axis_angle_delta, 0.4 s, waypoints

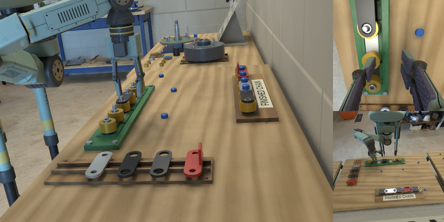R 564 -113 106, -1 1 -100, 99 11 0, 47. Base. Camera 933 -1031 380, -26 90 -33, 96 25 -9

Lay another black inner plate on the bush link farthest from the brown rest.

position: 7.9 -13.3 -1.7; rotation: -0.80 -0.59 -0.08 0.6
